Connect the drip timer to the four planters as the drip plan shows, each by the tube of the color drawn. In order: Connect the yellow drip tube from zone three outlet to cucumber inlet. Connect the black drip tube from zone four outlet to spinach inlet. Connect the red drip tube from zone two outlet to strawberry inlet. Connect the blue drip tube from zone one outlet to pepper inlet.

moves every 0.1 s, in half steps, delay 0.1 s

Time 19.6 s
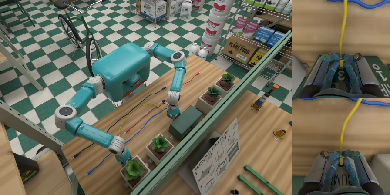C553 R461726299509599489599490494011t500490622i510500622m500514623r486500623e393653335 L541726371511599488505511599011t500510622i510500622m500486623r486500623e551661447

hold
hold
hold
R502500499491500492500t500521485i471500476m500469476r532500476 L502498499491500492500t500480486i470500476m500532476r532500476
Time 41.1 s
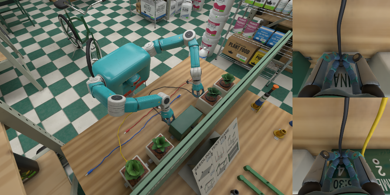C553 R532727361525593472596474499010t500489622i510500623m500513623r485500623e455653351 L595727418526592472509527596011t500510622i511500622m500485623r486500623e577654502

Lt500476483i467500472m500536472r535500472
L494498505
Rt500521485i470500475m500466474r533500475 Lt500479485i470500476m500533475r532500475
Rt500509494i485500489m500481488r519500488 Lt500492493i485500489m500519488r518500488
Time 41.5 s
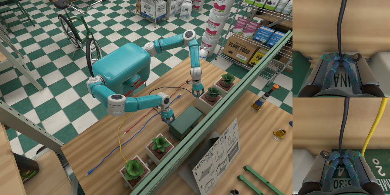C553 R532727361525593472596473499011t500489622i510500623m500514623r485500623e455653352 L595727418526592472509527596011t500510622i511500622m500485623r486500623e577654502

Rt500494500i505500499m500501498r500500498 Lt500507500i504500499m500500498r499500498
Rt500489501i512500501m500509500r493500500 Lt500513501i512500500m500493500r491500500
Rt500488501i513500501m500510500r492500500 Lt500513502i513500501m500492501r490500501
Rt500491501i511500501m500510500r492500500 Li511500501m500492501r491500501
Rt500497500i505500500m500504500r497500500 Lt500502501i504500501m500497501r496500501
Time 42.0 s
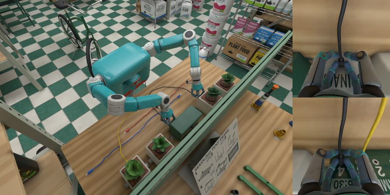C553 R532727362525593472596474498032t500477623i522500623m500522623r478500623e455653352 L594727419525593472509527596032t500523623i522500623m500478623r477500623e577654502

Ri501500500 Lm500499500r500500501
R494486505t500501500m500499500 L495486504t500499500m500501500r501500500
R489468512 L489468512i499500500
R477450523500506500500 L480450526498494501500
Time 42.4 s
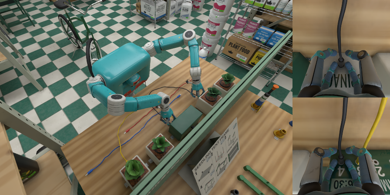C553 R531725362525593472597474498033t500477623i523500623m500524623r477500623e454651352 L594726419525593472509526596032t500523624i523500623m500477623r477500624e576653504

R461440537502516499500 L466440543500484503500
R444446536504530499500 L471446560501470504500
R431466518507544499500e472462501 L488466572501458507500
R426486498508550501500e465470494 L509488574501450510500
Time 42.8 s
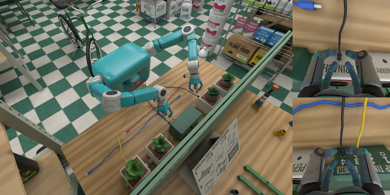C553 R522715369521593471595473482032t500477623i523500623m500523623r477500623e449642352 L589715430527593476493527596032t500523623i523500623m500477623r477500623e574648514

R426496488508552501500 L522498574501446510500
R425502484508554501500 L527500573502446509500
R425502481508554501500 L528502571502448509500e492500539
R428502481507552499500 L528504571501448510500e491502538
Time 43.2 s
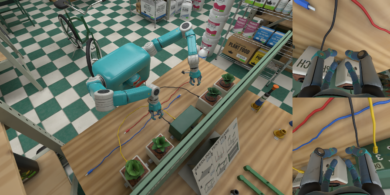C553 R504715366508596472578476441032t500477623i523500623m500523623r477500623e440639348 L594715447528595489450524583032t500523623i523500623m500477623r477500623e573648524

R426504480507552499500 L531504571499448508500e491506538
R426504480508554501500 L531502571501448507500
R428502478508554501500 L530502570502448509500
R428504478508552501500 L531504571501446510500
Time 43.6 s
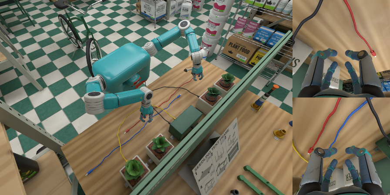C553 R490716362499597476552480417032t500477623i523500623m500523623r477500623e428638344 L600716461525597498424521562032t500523623i523500623m500477623r477500623e571650532

R428506478508552501500 L531504571499448508500
R429508480508552501500e439500485 L530506570501450507500
R430510481507550499500 L528510568501450507500
R434512483506542500500 L527514564501458507500
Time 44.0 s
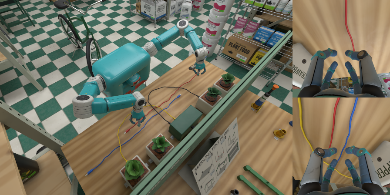C553 R474718357491598484517486402032t500477623i523500623m500523623r477500623e414639340 L607718476517598507405515528032t500523623i523500623m500477623r477500623e569652538

R436520485506532500500 L524520561500468506500
R447524488503520500500 L518524551500480503500
R462524493500510500500 L512522538501490502500
R479516497 L506516522
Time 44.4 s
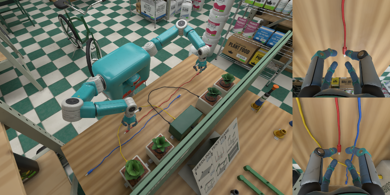C553 R462723355489599489496489401032t500477623i523500623m500523623r477500623e404642338 L611723488512599510401511507032t500523623i523500623m500477623r477500623e567655543

hold
hold
hold
hold
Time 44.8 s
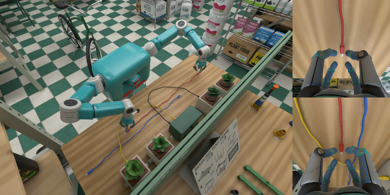C553 R460725354488599489495489401032t500477623i523500623m500523623r477500623e404643338 L612725490512599511401511507032t500523623i523500623m500477623r477500623e567655543

R500498500
L499498498
R500498500
hold
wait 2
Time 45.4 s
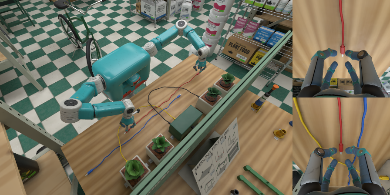C553 R460725354488599489495489401032t500477623i523500623m500523623r477500623e404643338 L612725490512599510401511507032t500523623i523500623m500477623r477500623e567655543

R498514501 L497514503
R498530501 L494530502
R498538501501498502500 L493538504
R499538498 L494536502
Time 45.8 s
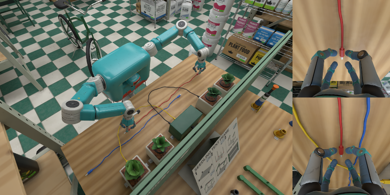C553 R460731354488599490496489401032t500477623i523500623m500523623r477500623e406645337 L611732490512599511401511507032t500523623i523500623m500477623r477500623e568656543

R499532498 L495530504
R498526501e509508495 L497524503
R498518501e509506498 L498518501
R498512501e503502497 L500512500
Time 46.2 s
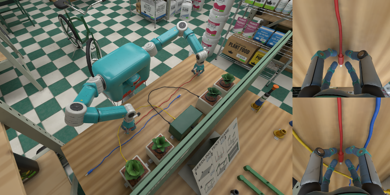C553 R460737354488599490496489401032t500477623i523500623m500523623r477500623e408648336 L610736490512599511401511507032t500523623i523500623m500477623r477500623e569657542

hold
Ri499500500r501500500
R500502500500500500500t500504499i494500498m500494498r506500498 L500502500t500501500
Rt500507497i489500496m500489496r511500496
Rt500510496i486500494m500485494r515500494 Lt500496500i496500500m500505500r504500500
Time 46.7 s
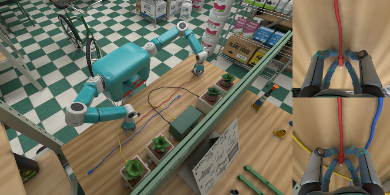C553 R460737354488599490496489401028t500479622i520500622m500521622r480500622e409648336 L610737490512599510401511507031t500522623i522500623m500477623r477500623e569657542

Rt500516492i478500488m500478488r522500488 Li496500500r505500500
Rt500514493i481500489m500479488r521500487 Li496500500m500506500r505500500
Rt500512494i482500489m500477487r523500486 Lt500496500i495500500m500506500r505500500
Rt500510495i485500491m500480488r521500488 Lt500496501m500506500r505500500
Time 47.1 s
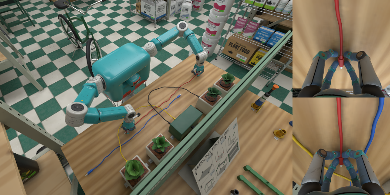C553 R460738354488599490496489401013t500488619i510500618m500515620r484500621e409648335 L610737490512599510401511507022t500518623i519500623m500482624r481500623e569657542

Ri484500491 Li496500501m500501500r501500500
Rt500511494m500479487r522500487 Lt500496500i495500500m500500499
Lt500495500i495500500
Ri483500490 Lt500496500i494500500
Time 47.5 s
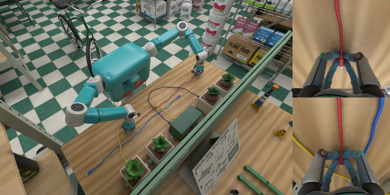C553 R460737354488599490496489401013t500488619i510500619m500515621r485500621e409648335 L610737490512599510401511507017t500513623i514500623m500483624r482500624e569657542

Rr523500486 Lt500495497i492500496m500510496r510500496
Lt500484491i477500486m500525487r524500487
Lt500476483i467500473m500535475r534500475
Ri483500489m500478487 Lt500475481i465500470m500535472r535500472
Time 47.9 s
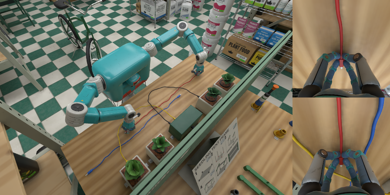C553 R460737354488599490496489401013t500488620i510500619m500515621r485500621e409648335 L610737490512599510401511507011t500511623i511500623m500486623r485500623e569657542

R498494501 L500496503i466500471m500535472r535500473
R498488501 L500490503t500476483i467500472
R498478501t500512494 L500480503
R498470501 L498470501e492488507
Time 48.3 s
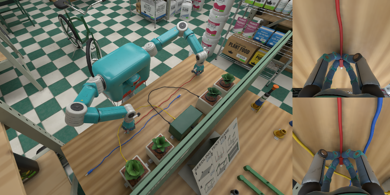C553 R460735354488599490496489401013t500488620i510500619m500514621r485500621e408647336 L611735490512599511401511507010t500510622i510500622m500486623r485500623e568657542

R498462501 L498462501
R500458500t500512493i482500489 L498456501
R500462500m500477486r524500486 L498460501
R498470501 L498470501
